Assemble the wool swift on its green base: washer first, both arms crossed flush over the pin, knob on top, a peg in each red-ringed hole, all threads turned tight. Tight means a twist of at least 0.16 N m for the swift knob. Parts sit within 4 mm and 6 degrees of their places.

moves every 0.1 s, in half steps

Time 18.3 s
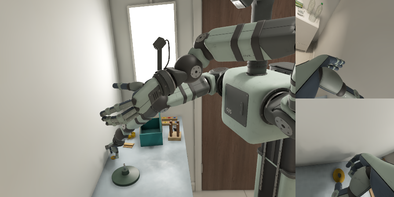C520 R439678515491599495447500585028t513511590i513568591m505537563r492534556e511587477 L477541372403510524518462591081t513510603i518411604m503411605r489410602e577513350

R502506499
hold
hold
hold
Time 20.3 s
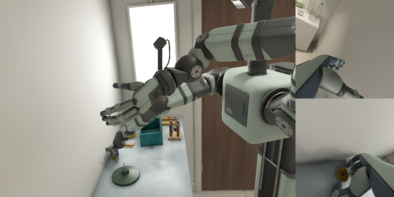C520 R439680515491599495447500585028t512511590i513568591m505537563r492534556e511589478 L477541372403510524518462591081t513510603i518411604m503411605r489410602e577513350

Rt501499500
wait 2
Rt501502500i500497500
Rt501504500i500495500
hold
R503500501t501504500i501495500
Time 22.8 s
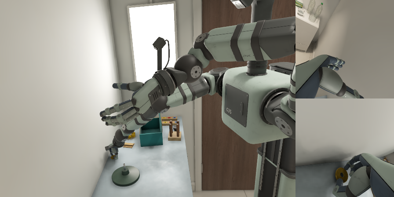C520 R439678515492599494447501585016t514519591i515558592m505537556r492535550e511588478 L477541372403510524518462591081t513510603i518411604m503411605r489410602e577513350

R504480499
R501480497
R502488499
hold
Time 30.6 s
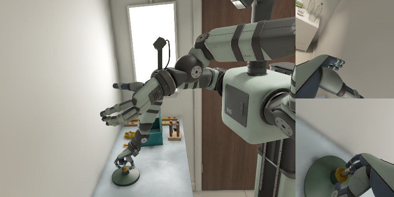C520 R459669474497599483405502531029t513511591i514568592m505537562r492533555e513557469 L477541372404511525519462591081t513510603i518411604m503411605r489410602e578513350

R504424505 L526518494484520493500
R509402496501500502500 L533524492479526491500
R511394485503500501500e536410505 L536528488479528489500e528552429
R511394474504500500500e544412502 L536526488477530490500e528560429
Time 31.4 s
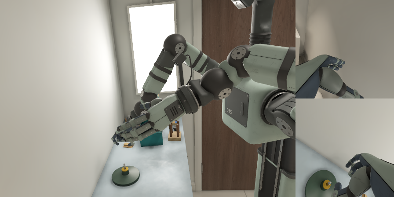C520 R463632467496599488405500530029t513511591i514568592m505537562r492534555e530524470 L489552369420534550547483587081t513510603i518411604m503411605r489410602e591533327

R550412457504482500500e567436506 L535526495477530490500e527558464
R564424456504476500500e568440510 L535526495477530490500e523554470
R575434454506470500500e566446522 L532526494476530488500e521546477
R579444455506468500500e568452521 L532526494476530488500
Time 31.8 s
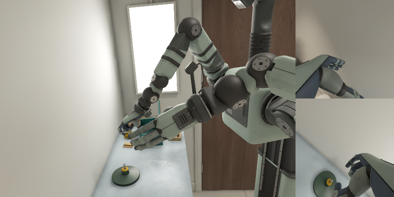C520 R476613457498600492401499514029t513511591i514568592m505537562r492534555e544511473 L497559367437550559565493575081t513510603i518411604m503411605r489410602e596544320

R584450457504464500500e567458524 L530528495476530488500
R589458457504464500500e560464533 L530526495477530490500
R591462459504462500500e551470543 L533528496477530490500
R589470459504462499500e535478553 L533528496477528490500
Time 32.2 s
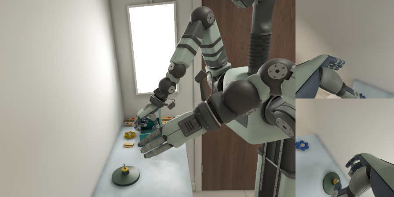C520 R494604448499600496401498488029t513511591i514568592m505537562r492534555e557503479 L503566366455565561580499560081t513510603i518411604m503411605r489410602e600550318

R589472459504462499500e518484564 L531528497476528488500
R588474462504464500500e504492567 L531526497476530488500
R581476467504466500500e497498559 L529524497479528489500
R572480470504470499500e490502547 L526522496482524492500
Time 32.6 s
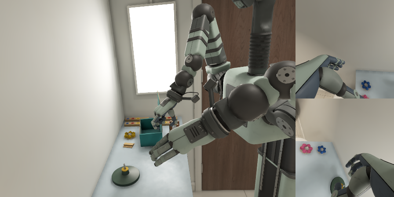C520 R512599440499600499407499463029t513511591i514568592m505537562r492534555e560501492 L510572364473578557590500543081t513510603i518411604m503411605r489410602e602553317

R553486477502478499500e488504530 L519516499487518494500
R528492489500488500500e491502514 L511508500492508497500
R508498499500496500500e495502504 Le493502498
hold
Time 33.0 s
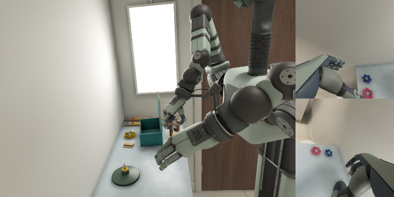C520 R519597436499600500412499453029t513511591i514568592m505537562r492534555e559501496 L513575364479582554593500536081t513510603i518411604m503411605r489410602e602554317

L501498504500500500500
hold
hold
hold
L502496506
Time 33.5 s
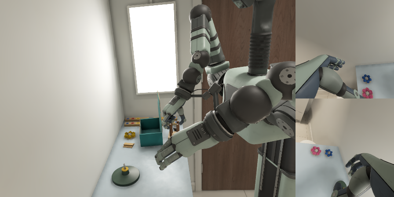C520 R519597436499600500412499453029t513511591i514568592m505537562r492534555e559501496 L513575364479582554593500536081t513510603i518411604m503411605r489410602e602554317

R501498504
hold
L503498503
R503500503
hold
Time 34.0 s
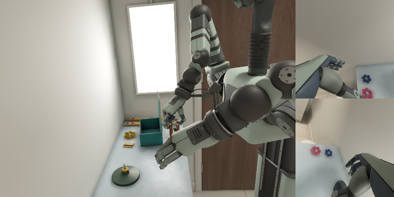C520 R519597437500600500411500453029t513511591i514568592m505537562r492534555e559501497 L513574364479582554593500536081t513510603i518411604m503411605r489410602e602554317

B501499498
B502497492
B504493483
B506490475
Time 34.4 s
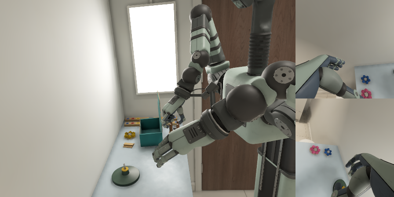C520 R519597438499600500411499455029t513511591i514568592m505537562r492534555e559501499 L512574366480582554594500534081t513510603i518411604m503411605r489410602e598554318

B508486467
B509483460
B511480453
B512478447
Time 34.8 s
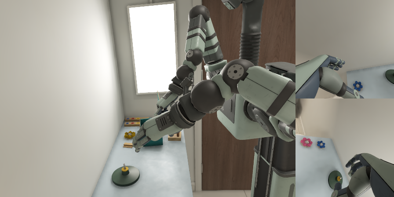C520 R513597456500600500406500466029t513511591i514568592m505537562r492534555e560501510 L497574385487582556597500523081t513510603i518411604m503411605r489410602e579554326

B514475440
B515472434
B516470429
B516468424
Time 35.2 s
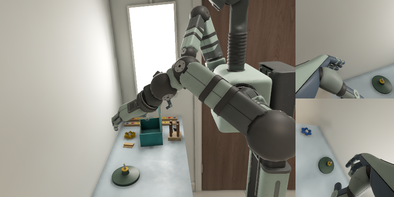C520 R509597483500600500401500484029t513511591i514568592m505537562r492534555e566501528 L480574416497582558600500505081t513510603i518411604m503411605r489410602e550554344

B517467420
B518465417
B519464416
B519463414
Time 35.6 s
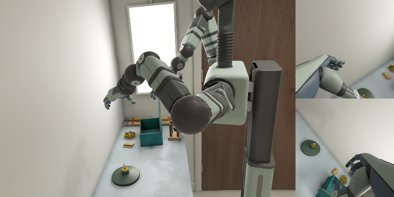C520 R512597519500600500400500507029t513511591i514568592m505537562r492534555e577501549 L468574460511582556598500481081t513510603i518411604m503411605r489410602e519554373

B519463412
B518463412
B518464413
B518464414
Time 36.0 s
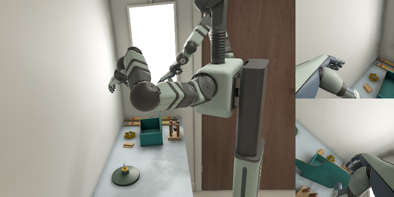C520 R524597555500600500405500532029t513511591i514568592m505537562r492534555e595501567 L467574510525582552590500457081t513510603i518411604m503411605r489410602e494554412

B518465417
B518466420
B517468423
B516470428
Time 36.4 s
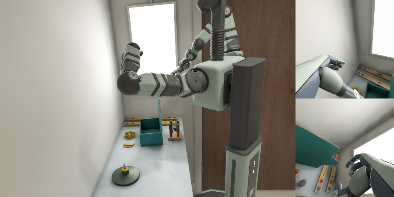C520 R542597585500600500415500553029t513511591i514568592m505537562r492534555e614501580 L477574554536582545578500437081t513510603i518411604m503411605r489410602e480554452

B515471432
B514474438
B513477444
B512480451
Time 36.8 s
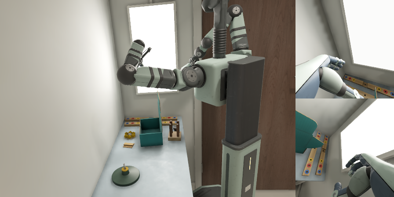C520 R562597604500600500427499568029t513511591i514568592m505537562r492534555e631501586 L492574586544582537565500424081t513510603i518411604m503411605r489410602e476554486

B510482458
B508485465
B506489472
B505492480
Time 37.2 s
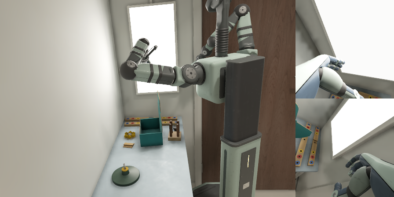C520 R575597614500600500434500575029t513511591i514568592m505537562r492534555e642501589 L503574603547582532556500417081t513510603i518411604m503411605r489410602e477554505

B503496489
hold
hold
hold
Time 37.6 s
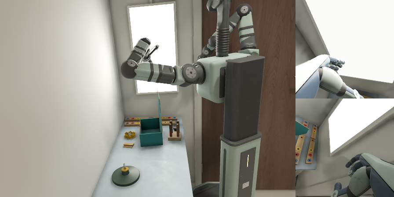C520 R577597616500600500436499577029t513511591i514568592m505537562r492534555e644501589 L505574606548582531555500416081t513510603i518411604m503411605r489410602e477554509

hold
hold
hold
hold
